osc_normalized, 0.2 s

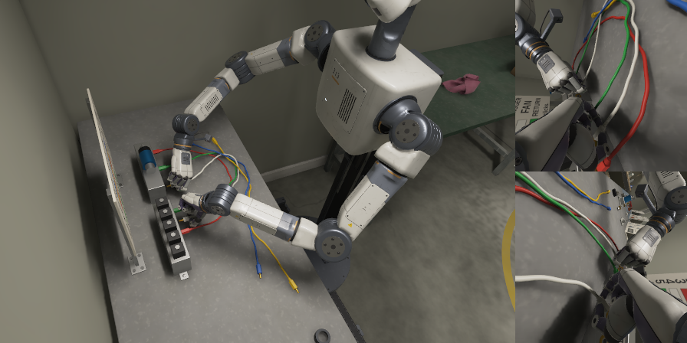R 602 -155 34, 52 3 -85, -6 100 0, 3, tips 18 34 106, 18 58 107, 7 45 62, -11 44 55, -22 43 51. L 599 -4 37, 52 9 -85, 0 99 11, 3, tips 18 -34 107, 19 -58 108, 6 -45 63, -10 -44 55, -22 -42 51. Base. Camera 716 612 1026, -32 -56 -76, -91 40 9

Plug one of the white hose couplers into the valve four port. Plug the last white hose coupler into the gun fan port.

[0.006, 0.000, 0.002, -0.003, 0.020, -0.020, 1.00, 0.000, 0.000, 0.000, 0.000, 0.000, 0.000, 0.000, 0.000, 0.000, 0.000, 0.000, 0.000, 0.000, 0.000, 0.000, 0.006, -0.002, -0.001, -0.002, 0.014, 0.007, 1.00, 0.000, 0.000, 0.000, 0.000, 0.000, 0.000, 0.000, 0.000, 0.000, 0.000, 0.000, 0.000, 0.000, 0.000, 0.000, 0.000, 0.000, 0.000]
